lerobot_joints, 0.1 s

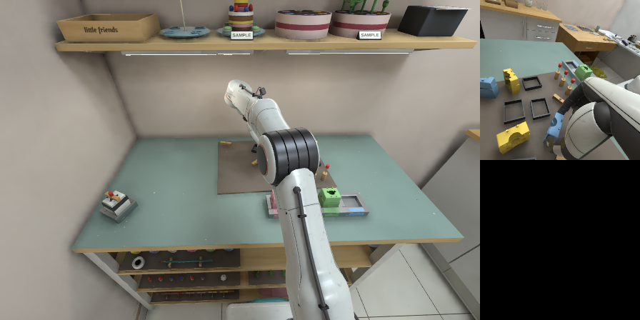R joints -12 42 60 -74 125 111, 698 -13 76, 23 -17 -96, -73 -68 -6, 29, tips 21 31 176, 22 101 178, 9 61 100, -14 57 90, -30 56 80. Torso joints 326. Base. Camera 26 154 621, 75 -3 -66, -3 -100 0
{"j1.pos": -11.7, "j2.pos": 41.7, "j3.pos": 60.2, "j4.pos": -73.7, "j5.pos": 125.5, "j6.pos": 111.1, "grip.pos": 21, "thumb_x.pos": 21.5, "thumb_y.pos": 31.2, "thumb_z.pos": 176.5, "index_x.pos": 21.9, "index_y.pos": 101.1, "index_z.pos": 177.9, "middle_x.pos": 9.1, "middle_y.pos": 61.2, "middle_z.pos": 100.3, "ring_x.pos": -13.8, "ring_y.pos": 56.8, "ring_z.pos": 90.0, "little_x.pos": -29.6, "little_y.pos": 56.3, "little_z.pos": 80.4, "t1.pos": 326.3, "forward.pos": 0.0, "left.pos": 0.0, "turn_left.pos": 0.0}

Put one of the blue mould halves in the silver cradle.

{"j1.pos": -11.7, "j2.pos": 41.8, "j3.pos": 59.6, "j4.pos": -74.1, "j5.pos": 126.0, "j6.pos": 110.4, "grip.pos": 10, "thumb_x.pos": 22.7, "thumb_y.pos": 47.5, "thumb_z.pos": 173.6, "index_x.pos": 23.7, "index_y.pos": 83.7, "index_z.pos": 174.8, "middle_x.pos": 9.1, "middle_y.pos": 61.6, "middle_z.pos": 96.5, "ring_x.pos": -13.8, "ring_y.pos": 56.9, "ring_z.pos": 85.9, "little_x.pos": -29.1, "little_y.pos": 57.1, "little_z.pos": 78.0, "t1.pos": 326.4, "forward.pos": -0.3, "left.pos": 0.1, "turn_left.pos": 0.0}
